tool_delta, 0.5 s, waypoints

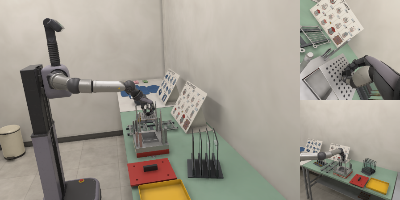R -42 500 1370, 1 100 -1, 97 -1 25, 12, tips 14 27 104, 19 52 105, 6 52 104, -8 37 46. Base. Camera 1503, -2 29 96, 100 6 0

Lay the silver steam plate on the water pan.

R501498614500499497488t502518493i499491497m499489494r500500500 B500500500
